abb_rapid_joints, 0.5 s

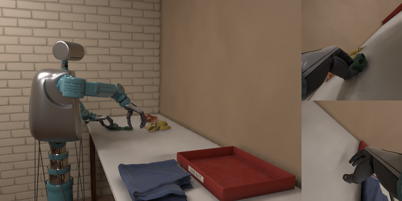R joints 59 96 -60 135 54 -62 63, 399 -395 183, 0 0 -100, 98 -21 0, 42, tips 16 19 124, 21 75 125, 4 75 125. L joints 30 75 -84 117 -75 -41 134, 405 275 22, 57 -22 -79, -74 29 -61, 10, tips 16 -33 124, 21 -59 126, 4 -58 125. Torso joints 324. Base. Camera -40 -1695 520, 37 92 -14, 93 -37 1
T_ROB_R: MoveAbsJ [58.7,95.8,-60.0,135.0,53.9,-61.9,63.3], vmax, fine, tool0;
T_ROB_R: g_MoveTo 41.9;
T_ROB_R: Set_thumb [15.5,18.5,124.0];
T_ROB_R: Set_index [21.0,75.4,125.3];
T_ROB_R: Set_middle [4.1,75.4,125.4];
T_ROB_L: MoveAbsJ [30.4,75.1,-83.8,116.5,-75.0,-41.1,134.1], vmax, fine, tool0;
T_ROB_L: g_MoveTo 10.1;
T_ROB_L: Set_thumb [15.7,-33.3,124.1];
T_ROB_L: Set_index [21.0,-58.6,125.5];
T_ROB_L: Set_middle [3.7,-58.2,125.4];
Set_torso [323.9];
Set_base [0.0,0.0,0.0];

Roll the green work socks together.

T_ROB_R: g_MoveTo 42.0;
T_ROB_R: Set_thumb [15.4,18.6,124.0];
T_ROB_R: Set_index [20.6,75.3,124.8];
T_ROB_R: Set_middle [4.2,75.6,125.4];
T_ROB_L: MoveAbsJ [34.9,79.6,-83.1,124.1,-52.0,-34.1,116.0], vmax, fine, tool0;
T_ROB_L: g_MoveTo 0.0;
T_ROB_L: Set_thumb [17.5,-52.8,117.2];
T_ROB_L: Set_index [20.0,-45.5,120.7];
T_ROB_L: Set_middle [4.7,-51.2,122.4];
Set_base [0.0,-0.1,0.0];
